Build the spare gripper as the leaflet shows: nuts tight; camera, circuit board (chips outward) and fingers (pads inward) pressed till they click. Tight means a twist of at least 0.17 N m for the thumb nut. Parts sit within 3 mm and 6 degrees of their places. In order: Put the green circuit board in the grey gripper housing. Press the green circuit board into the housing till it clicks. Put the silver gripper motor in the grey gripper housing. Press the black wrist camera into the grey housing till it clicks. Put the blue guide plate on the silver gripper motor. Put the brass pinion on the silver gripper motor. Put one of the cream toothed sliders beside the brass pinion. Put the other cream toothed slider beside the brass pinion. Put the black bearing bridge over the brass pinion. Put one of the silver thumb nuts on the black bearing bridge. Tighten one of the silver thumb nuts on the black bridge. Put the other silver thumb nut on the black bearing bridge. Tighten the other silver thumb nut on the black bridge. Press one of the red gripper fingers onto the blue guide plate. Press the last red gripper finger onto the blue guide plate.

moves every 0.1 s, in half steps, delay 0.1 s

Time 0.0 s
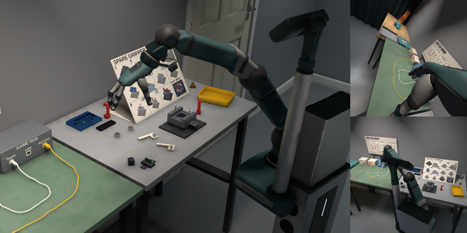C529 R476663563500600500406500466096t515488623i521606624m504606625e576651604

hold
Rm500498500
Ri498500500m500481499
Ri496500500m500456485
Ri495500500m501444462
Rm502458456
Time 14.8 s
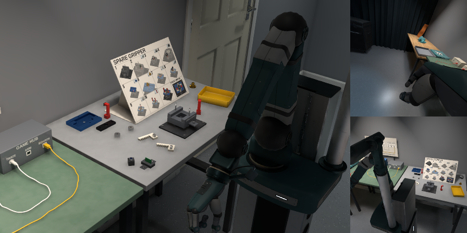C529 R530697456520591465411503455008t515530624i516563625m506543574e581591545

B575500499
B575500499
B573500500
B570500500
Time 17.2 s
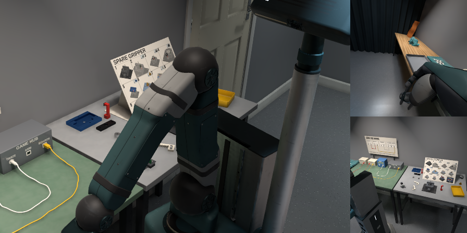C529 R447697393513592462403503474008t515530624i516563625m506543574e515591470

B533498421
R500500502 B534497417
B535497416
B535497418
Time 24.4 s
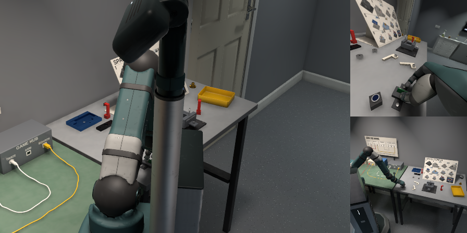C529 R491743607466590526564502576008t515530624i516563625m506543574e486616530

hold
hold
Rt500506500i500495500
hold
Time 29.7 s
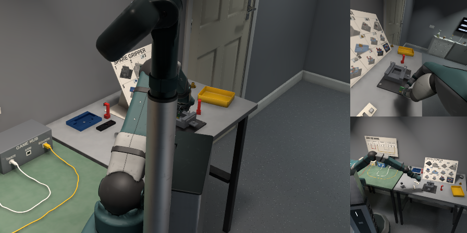C529 R516717650467590528571503571000t515540624i516554625m506545563e496626539

R469500503502496500500
R473498504500496500500
R477498503500496500500
R486500502
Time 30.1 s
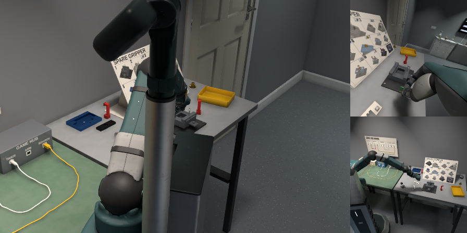C529 R511717651467590528569503572000t515540624i516554625m506545563e494625539

R492500501
hold
hold
hold
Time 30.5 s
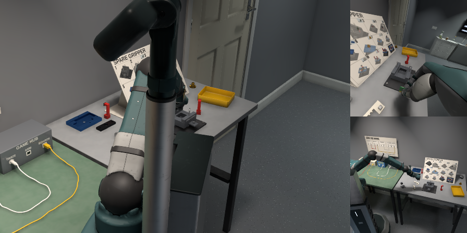C529 R510717651466590528569503573000t515540624i516554625m506545563e493625539

R476498484500496500500
R451496466500494500500
R431494451500490500500
R419494445500488500500
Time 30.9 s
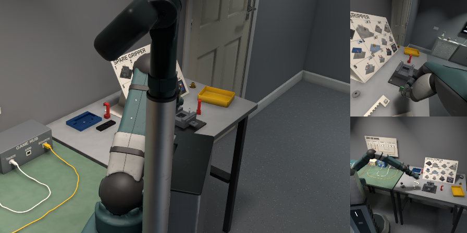C529 R503716647466590527566503575000t515540624i516554625m506545563e492622537

R412494442500486500500
R408494441500486500500
R408494439498486500500
R410494442498486502500
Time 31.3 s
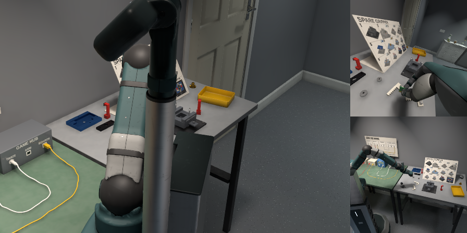C529 R488715636464590525560502580000t515540624i516554625m506545563e485613530

R408494441498484500500
R406494441498482500500
R408494441500482500500
R408496441500482502500
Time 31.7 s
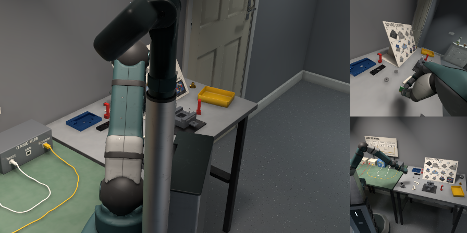C529 R468714621461590519549502587000t515540624i516554625m506545563e479607522

R406496441500482502500
R406496441498480500500
R406498441498480500500
R406500441500480500500
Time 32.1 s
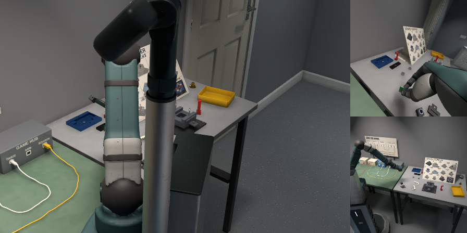C529 R449713609459590514537502593000t515540624i516554625m506545563e473602515

R406500441500478502500
R406500439500478500500
R406500439498478500500t502508498
R406500439498478502500
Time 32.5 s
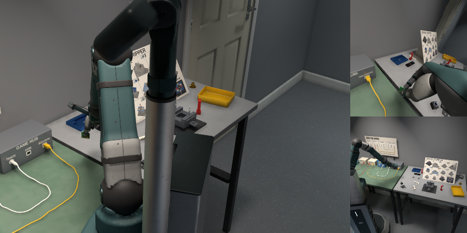C529 R431713596457590508522502597000t515540624i516554625m506545563e468600509

R404498441500478502500
R406500441500476500500
R410500442500476500500
R415500445500478502500
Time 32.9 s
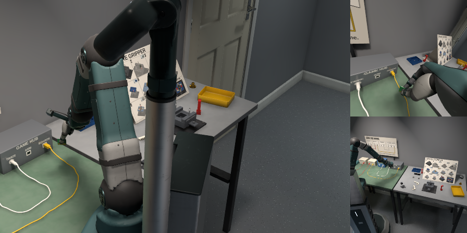C529 R413713584457590500506502600000t516540624i516554625m506545563e463599505

R426500452500482502500
R441500461500486502500
R463500476498492500500
R483500489498496500500
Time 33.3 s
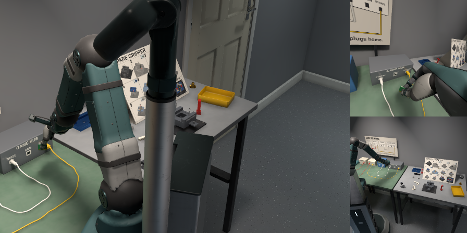C529 R400713575457590496494502600000t516540624i516554625m506545563e459599502

hold
hold
hold
B499500494
B498500485
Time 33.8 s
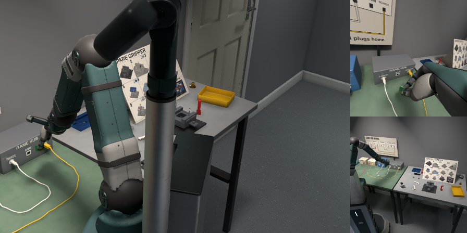C529 R399713574457590495494503600000t516540624i516554625m506545563e459599502

B497500472
R502498502 B496500461
B494500451
B493500443
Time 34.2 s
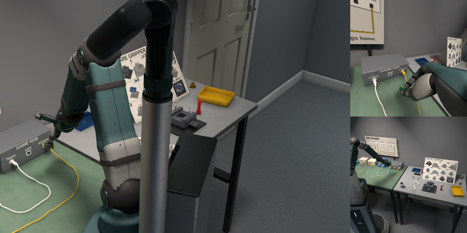C529 R408713581457590498501503600000t516540624i516554625m506545563e462599504

R502500500 B492500435
R502500500 B491501428
B490501422
R502500500 B490501419
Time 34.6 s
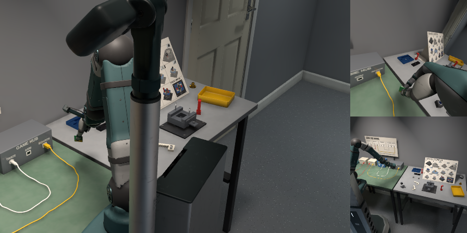C529 R432713594457590506519503598000t516540624i516554625m506545563e472599508

R502500500 B490501418
B490501418
B490501418
B490501422
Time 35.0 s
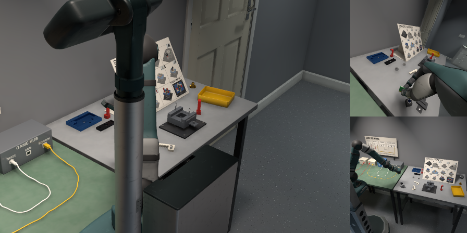C529 R467713603460590516542503591000t516540624i516554625m506545563e486599511

B490501427
B491500433
B493500440
R500500500 B494500449
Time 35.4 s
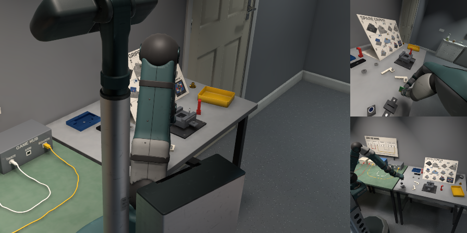C529 R501713604464590524560503580000t516540624i516554625m506545563e499599510

B495500459
R498500500 B496500469
B498500480
B499500491
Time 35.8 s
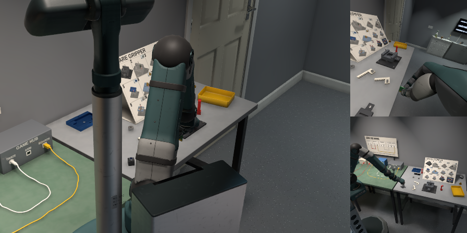C529 R519713602467590528570503572000t516540624i516554625m506545563e506599509

R498500500 B504500490
B510500476
R502500502 B518499458
B523499443
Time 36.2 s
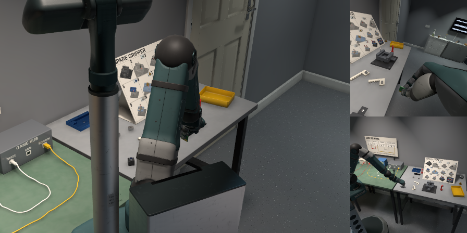C529 R525713602468590530573503569000t516540624i516554625m506545563e507599510

B527499435
R502500500 B528498432
B527498433
B524499442
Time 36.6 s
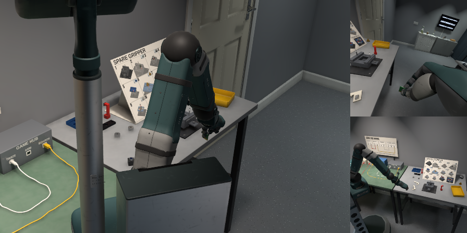C529 R545713606474590535584503554000t516540624i516554625m506545563e511599519

B519499456
R498498498 B512500472
hold
R498500498
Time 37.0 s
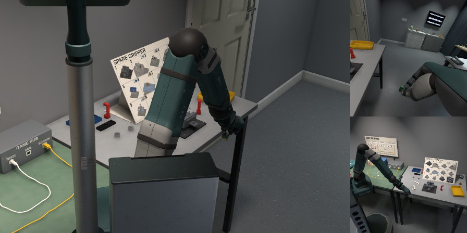C529 R561713607479590538590503543000t516540624i516554625m506545563e516599524

hold
hold
R500500502
hold
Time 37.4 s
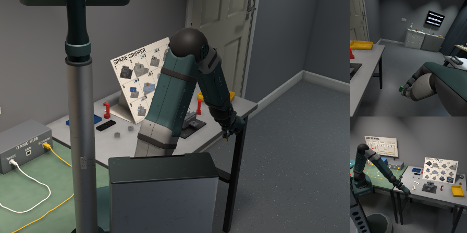C529 R561713607479590538590503543000t516540624i516554625m506545563e516599525

hold
hold
R497472506
R493446517500496500500
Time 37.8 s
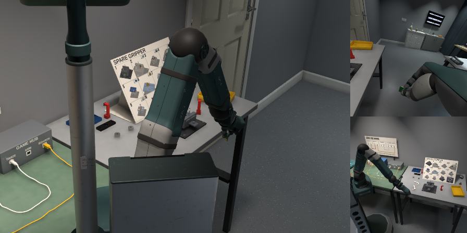C529 R561713607479590538590503543000t516540624i516554625m506545563e516599525

R483446548500490498500
R469466582500484498500
R462484605500482498500
R459488609500482498500
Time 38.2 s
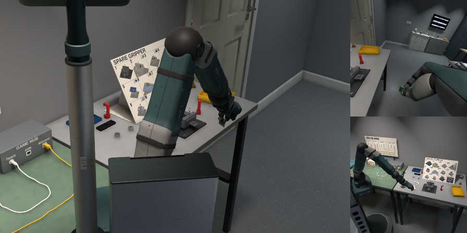C529 R557703619477590536587502550000t516540624i516554625m506545563e513598524

R457488607502482498500
R457490609502484498500
R457496609502484498500
R457502609502484498500
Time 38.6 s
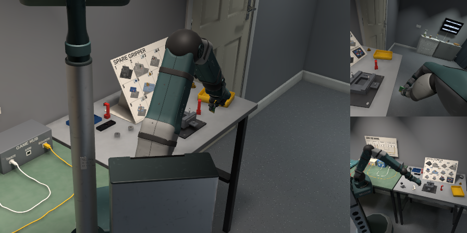C529 R548701641473590534580501561000t516540624i516554625m506545563e513603535

R457512607502486498500t500508497
R457522607502488498500
R460528605502488498500
R460530605504488499500
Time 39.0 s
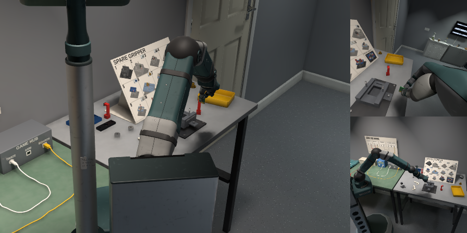C529 R540704663471591531573500568000t515540624i516554625m506545563e513613549

R460530603504488499500
R460534601504490499500
R463546596504490499500
R469560582502492498500
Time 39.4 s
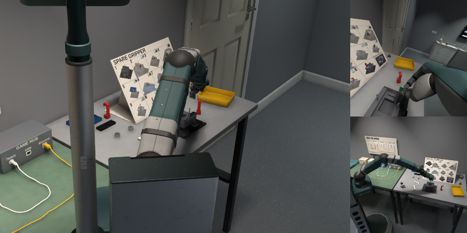C529 R531711684469590530567498574000t515540624i516554625m506545563e512629564

R480574552
R493580521
R499570504
R500552500
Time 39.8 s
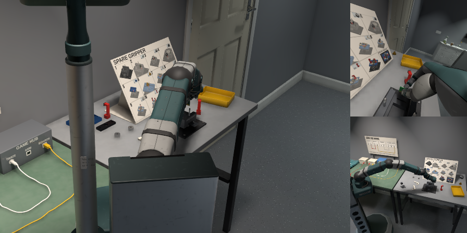C529 R528726693469591529565498576000t515540624i516554625m506545563e512646573

R500530500502500500500
R500512500
hold
hold
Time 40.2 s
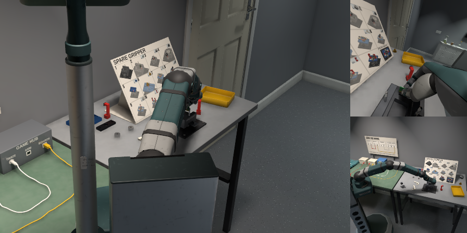C529 R528731693469590530565497576000t515540624i516554625m506545563e512650575

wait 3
R502504498500502502500
R503508496
R503510494500502502500
R501510496500502502500
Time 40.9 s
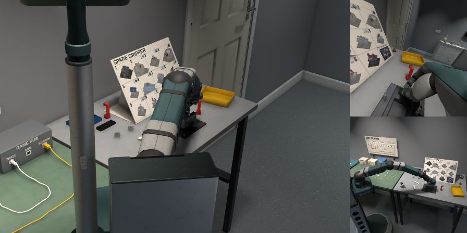C529 R528732693468590530566498575000t515540624i516554625m506545563e512650575

R500510498
R500510500
R500506500
hold
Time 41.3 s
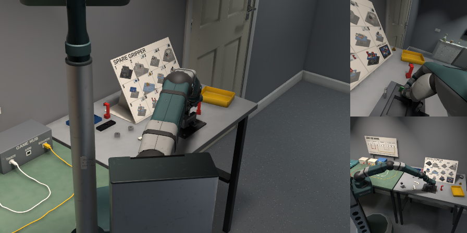C529 R528734692468590530566499575000t515540624i516554625m506545563e512651575

hold
hold
R500502500
R500506500
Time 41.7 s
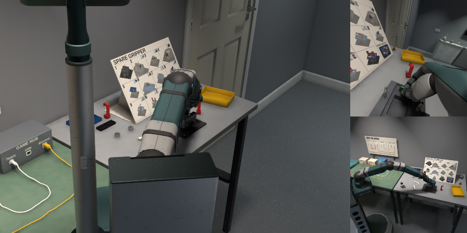C529 R528734692468590530566499575000t515540624i516554625m506545563e512651575

hold
hold
R500500500
hold
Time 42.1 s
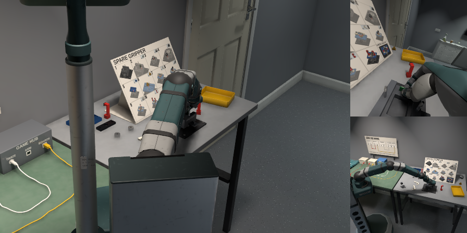C529 R528735692468590530566499575000t515540624i516554625m506545563e512652575

hold
Rt501504499i501496499
Rt501500500i500499500
Rt500498500i500502500
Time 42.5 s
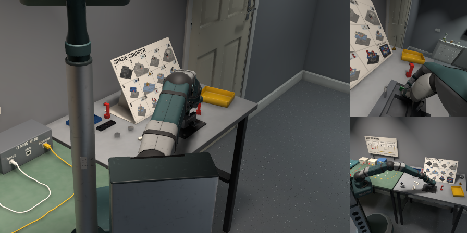C529 R528735692468590530566499575000t515540624i516555625m506545563e512652575

Rt500496500i500504500
Rt500493500i499507500m500500502
Ri499507500m500500504
Ri499504500m500499504
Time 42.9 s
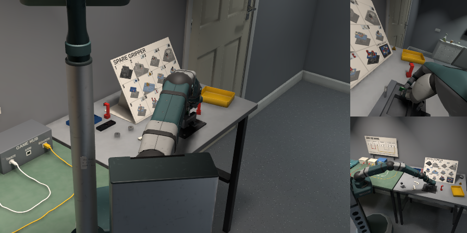C529 R528735692468590530566499575001t515535624i516558626m506545563e512652575

Rm500499507
hold
Rm500501504
R500492500m500500502
